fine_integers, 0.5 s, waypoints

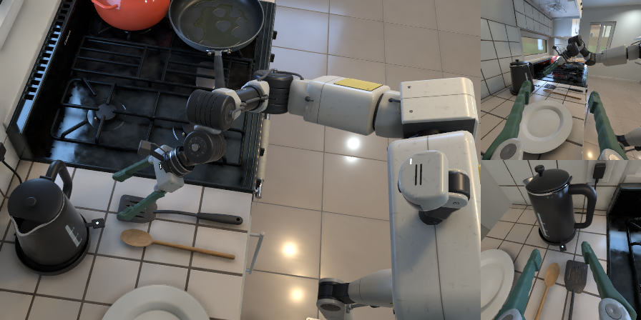R 757 -81 149, 72 27 -64, 36 -93 0, 88. L 520 320 241, 29 -95 -7, -95 -28 -13, 124. Camera 520 472 1284, -2 -52 -85, -99 -11 9
75701,-8125,14921,-26687,-4976,-12505,8846,52033,32025,24129,14307,-12157,14749,12400

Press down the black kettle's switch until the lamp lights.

73484,-9137,17143,-26723,-4958,-12383,12400,52032,32035,24130,14317,-12160,14751,12400
